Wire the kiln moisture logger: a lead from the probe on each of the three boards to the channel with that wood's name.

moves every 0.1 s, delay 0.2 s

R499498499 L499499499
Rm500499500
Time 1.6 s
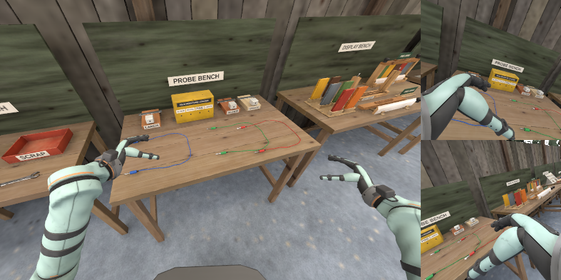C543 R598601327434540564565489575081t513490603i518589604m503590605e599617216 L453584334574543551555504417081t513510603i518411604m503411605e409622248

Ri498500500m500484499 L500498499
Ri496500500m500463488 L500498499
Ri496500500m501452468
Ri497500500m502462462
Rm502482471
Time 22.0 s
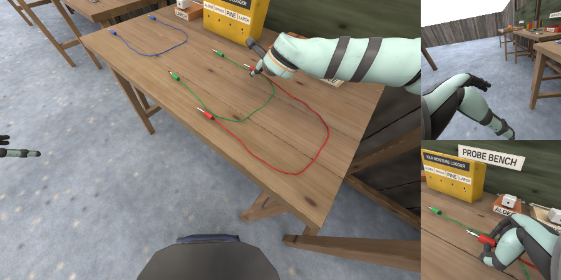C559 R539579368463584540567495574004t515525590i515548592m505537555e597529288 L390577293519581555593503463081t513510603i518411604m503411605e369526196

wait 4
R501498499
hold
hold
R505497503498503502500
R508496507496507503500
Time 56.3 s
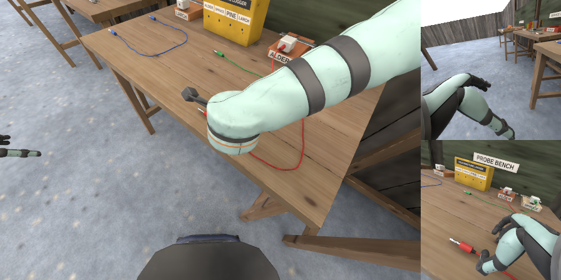C559 R508577320466586537567494574023t513515591i513564592m505536562e572508290 L390577293519581555593503463081t513510603i518411604m503411605e369526196

R491514509e486507506
R489517510i500498500e481504505
R490516509t500499499i500498499e481504504
R493515507t500505498i501492497m500500499e484506504
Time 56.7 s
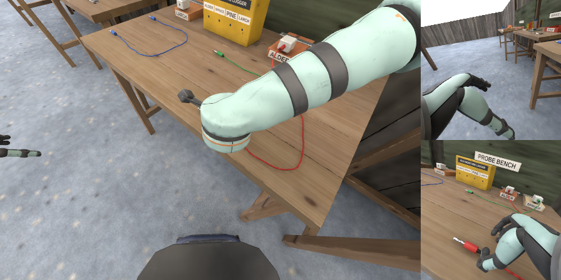C559 R505581322466586537567494574017t514519591i514560592m505536562e568510292 L390577293519581555593503463081t513510603i518411604m503411605e369526196

R495512504t499500500i500499500m500500501e489506503
R497510502t500505499i501495499m500500499e491505503
R499506501t500499501i499504502m500500501e494503501
R500501500
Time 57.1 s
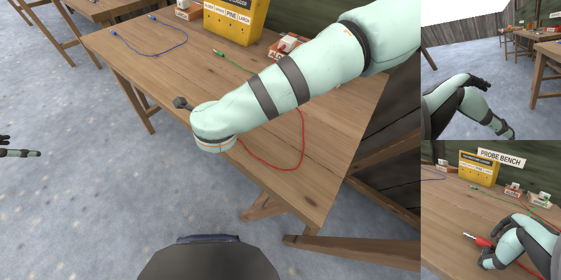C559 R501588326466586537567494574011t514521589i515554590m505536562e561512293 L390577293519581555593502463081t513510603i518411604m503411605e369526196

hold
hold
R501499499t500499500
hold
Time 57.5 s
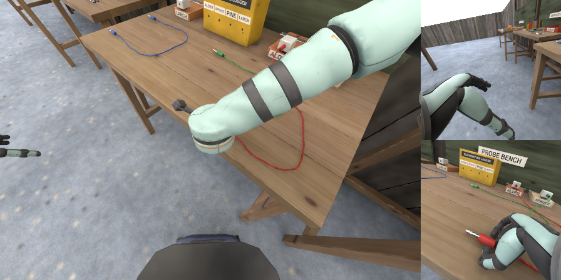C559 R500590326466586537567494574013t514521590i514558592m505536562e560512294 L390577293519581555593503463081t513510603i518411604m503411605e369526196

Rt500503500i500497500
Rt501505500i501495500
Ri501495500
Ri501495500
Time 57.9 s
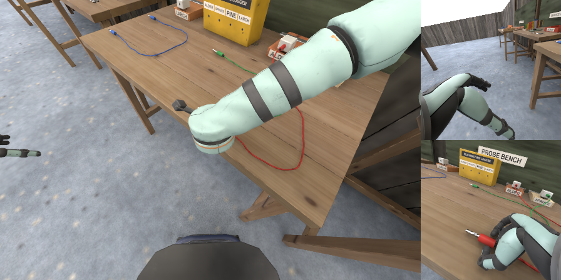C559 R500590326466586537567494574014t514521590i514558592m505536563e560512294 L390577293519581555593502463081t513510603i518411604m503411605e369526196

Ri500495500
Rt500501500i500495500
Rt500502500i501495500
Rt500500499i501498498
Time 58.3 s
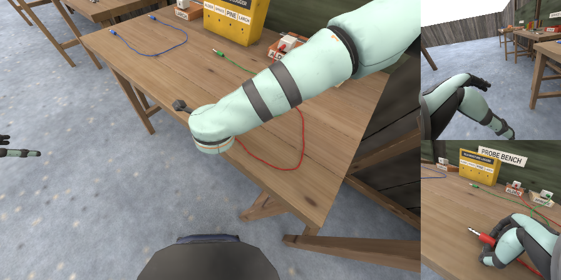C559 R500590326466586537567494574007t515525590i515553592m505536563e560512294 L390577293519581555593502463081t513510603i518411604m503411605e369526196

Rt500504498i501495497m500500498
Rt500508496i501492495m500500497
R501498499t501509496
R501497499t501510496i501491496m500500497
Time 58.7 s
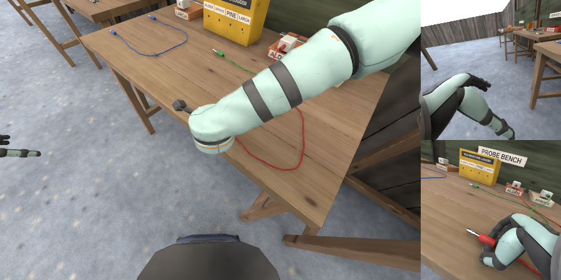C559 R500590326466586537567494574005t515525590i516549591m505536562e560512294 L390577293519581555593502463081t513510603i518411604m503411605e369526196

R501495499i502491496m500500497
R501489499
R501483499m500500497
R501475499
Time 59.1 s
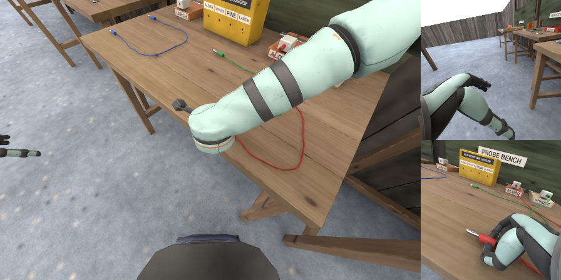C559 R500589326466586537567494574003t514527590i515548591m506536558e560512293 L390577293519581555593502463081t513510603i518411604m503411605e369526196

R501468499
R501462499t502510496m500500498
R501460499
R501465499
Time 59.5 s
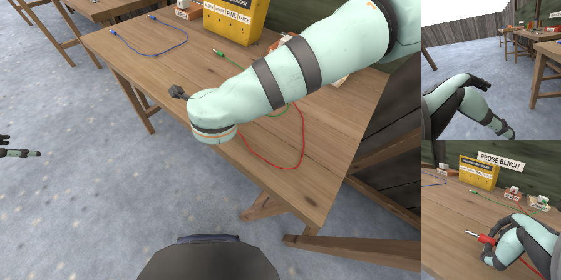C559 R500581326466586537567494574003t514527590i517548592m506536556e563505290 L390577293519581555593502463081t513510603i518411604m503411605e369526196

R501473499m500501498
R501484499
hold
hold
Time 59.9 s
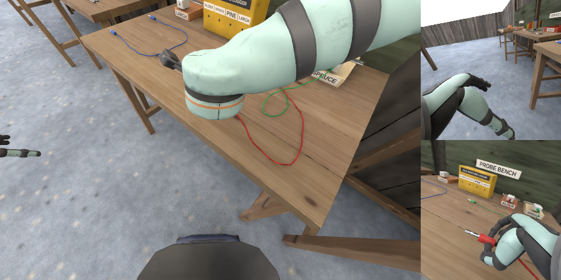C559 R500565326466586537567494574003t514527590i517549592m506537554e566498285 L390577293519581555593503463081t513510603i518411604m503411605e369526196

hold
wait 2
B502503499
B507507498
B512513497
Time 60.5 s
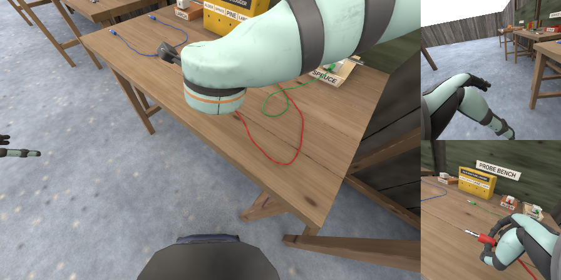C559 R501564326466586537567494574004t514527590i517549592m506537553e567497285 L390577293519581555593502463081t513510603i518411604m503411605e369526196

B516518497
B520523495
B525527494
Rt503510496 B529531493
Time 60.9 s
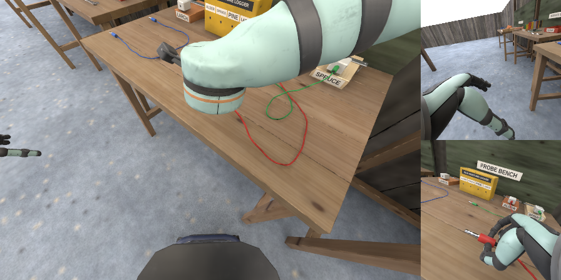C559 R500564327465586537567495574004t514527590i517549592m506537553e566497285 L390577293519581555593503463081t513510603i518411604m503411605e368526197

B532536492
B535540491
B539542491
B542545490
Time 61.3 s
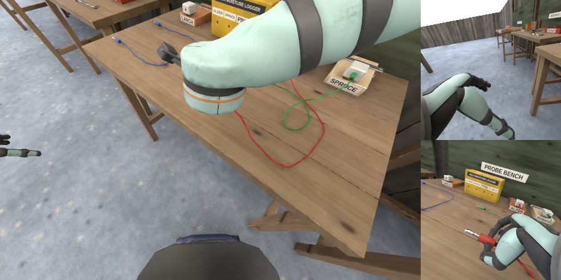C559 R500564326465586537567494574004t515527590i517549592m506537553e566497285 L390577293519581555593503463081t513510603i518411604m503411605e368526196

B543548490
B545550489
B547551489
B547552488
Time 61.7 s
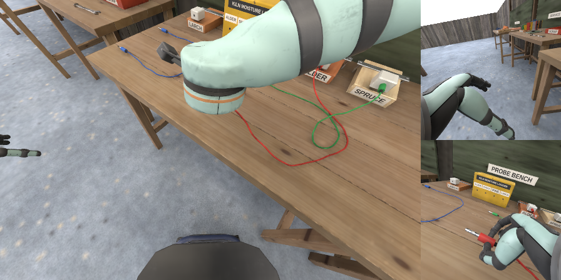C559 R500564326466586537567495574003t516527590i517549592m506537553e566497285 L390577293519581555593502463081t513510603i518411604m503411605e369526196

B548553488
B548552489
B547551489
B546550489
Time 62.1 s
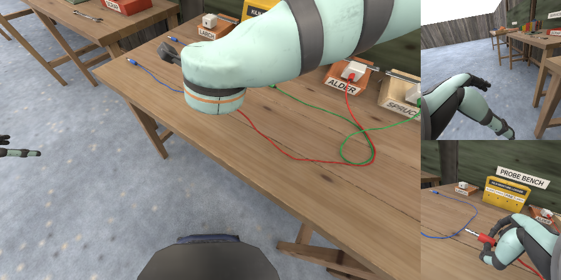C559 R500564326466586537567494574003t516527590i517549592m506537553e567497285 L390577293519581555593502463081t513510603i518411604m503411605e369526196

B544549489
B542547490
B540544490
B537541491
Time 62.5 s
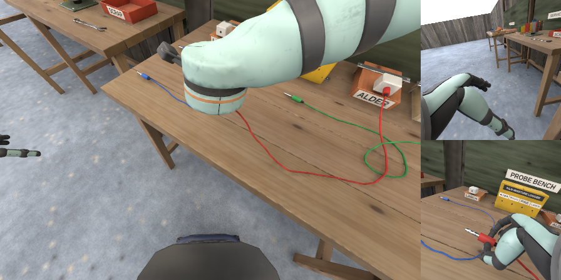C559 R501564326466586537567494574003t516527590i517549592m506537553e565497287 L390577293519581555593502463081t513510603i518411604m503411605e366526198

B534537492
B530533493
B527529493
B523525494
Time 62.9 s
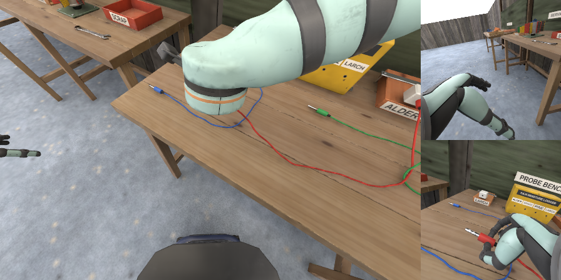C559 R501564326466586537567494574003t516527590i517549592m506537553e568497284 L391577292520581555593502463081t513510603i518411604m503411605e370526195

B518520496
B513515497
B509510498
hold
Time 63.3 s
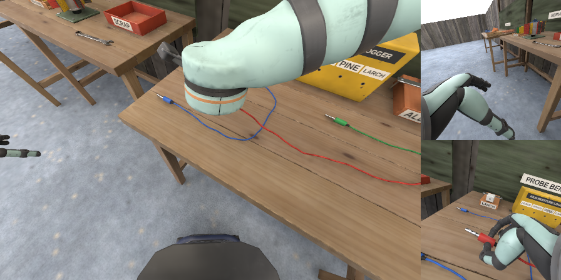C559 R501564326466586537567494574003t516527590i517549592m506537553e568497284 L391577292520581555593502463081t513510603i518411604m503411605e370526195

hold
hold
hold
Rt503509496i500490494
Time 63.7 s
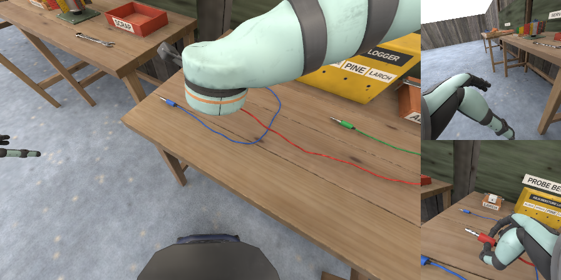C559 R501564326466586537567494574003t516527590i517549592m506537553e568497284 L391577292520581555593502463081t513510603i518411604m503411605e370526195

hold
hold
hold
hold
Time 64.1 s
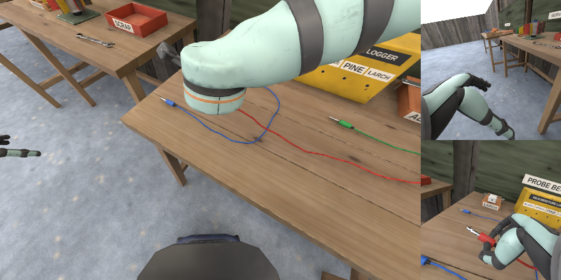C559 R500564326466586537567494574004t517527590i515548592m506537553e567497285 L390577293520581555593502463081t513510603i518411604m503411605e369526196

hold
hold
hold
hold
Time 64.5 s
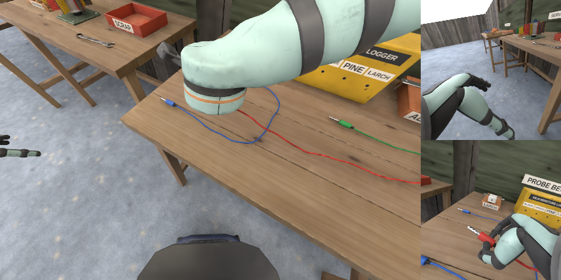C559 R501564326466586537567494574004t518527590i515548592m506537553e567497285 L390577293519581555593503463081t513510603i518411604m503411605e369526196

R512500502499504501500
R523501506498508502500
R529502509497512503500
R531502509497515504500
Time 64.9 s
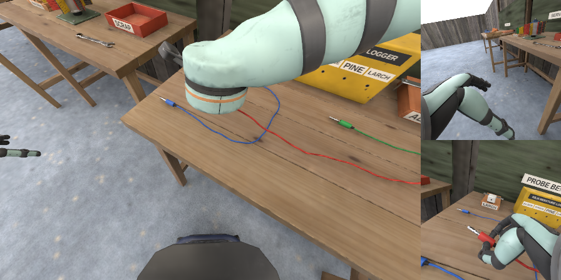C559 R503564327466586538569495573004t518527590i515548592m506537553e568497285 L390577293519581555593502463081t513510603i518411604m503411605e369526196

R532502509497517505500
R533502510497518505500t500509496
R534502510497518505500
R533503509498517505500
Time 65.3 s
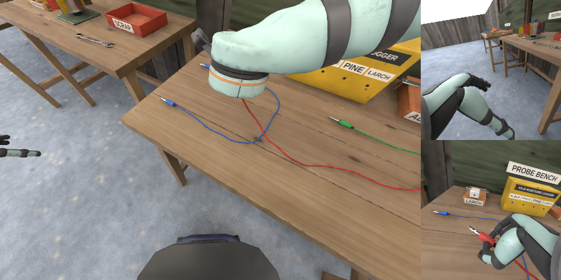C559 R515565331469586541582503557004t518527590i515548592m506537553e576499284 L390577293519581555593502463081t513510603i518411604m503411605e369526196

R533503509498517505500
R533502510498518506500
R533502510499518506500
R534502510500518506500
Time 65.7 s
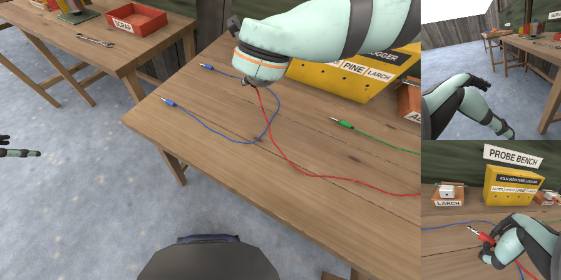C559 R530567336474585545594512532004t517527590i515548592m506537553e584502283 L390577293519581555593502463081t513510603i518411604m503411605e369526196

R533503509500517506500
R533503509500517506500
R533503511500518505500t499509496
R532504512501518505500
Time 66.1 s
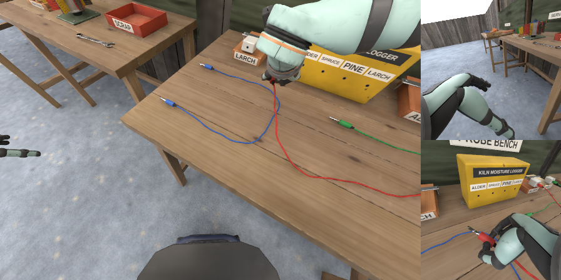C559 R545569341478584550597522506004t517527590i515548592m506537553e591505282 L390577293519581555593502463081t513510603i518411604m503411605e369526196

R530505513502517506500
R529506515502517506500
R525507517502516505500
R521508518502514504500
